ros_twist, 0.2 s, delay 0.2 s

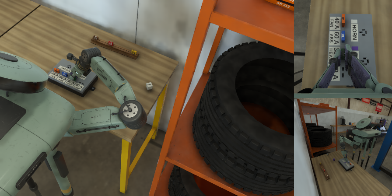R 556 127 72, 0 51 -86, 100 2 1, 8. Base. Camera -201 -571 1234, 57 21 -80, 45 -89 9

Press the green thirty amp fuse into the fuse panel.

twist: {linear: {x: 0.001, y: 0.000, z: 0.049}, angular: {x: 0.00, y: 0.00, z: 0.00}}
gripper: {position: 0.000}
cmd_vel: {linear: {x: 0.000, y: 0.000}, angular: {z: 0.00}}
